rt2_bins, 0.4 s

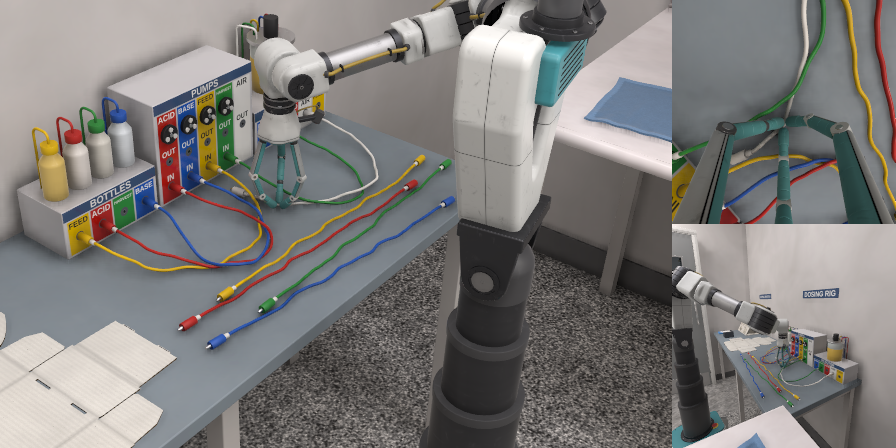R 522 -282 793, 1 0 -100, -42 91 0, 4, tips 0 -6 200, 8 5 200, -9 5 200. Base. Camera -275 1092 1795, 37 -75 -55, -89 -46 3

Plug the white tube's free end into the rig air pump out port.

0 94 121 129 128 127 143 245 128 128 128 128 128 128 128 128 128 128 128 128
